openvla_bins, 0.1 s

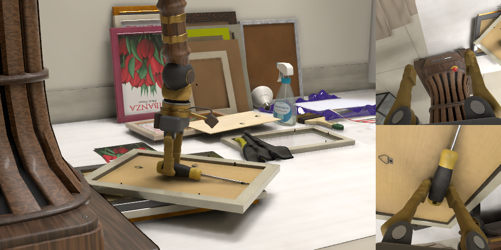R -37 94 1425, -8 98 19, -27 17 -95, 31. L -522 -248 1302, 1 97 24, 90 -11 43, 100. Camera 522, -1 -97 -24

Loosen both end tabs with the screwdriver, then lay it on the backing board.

128 129 128 127 129 125 0 128 128 128 128 128 128 255
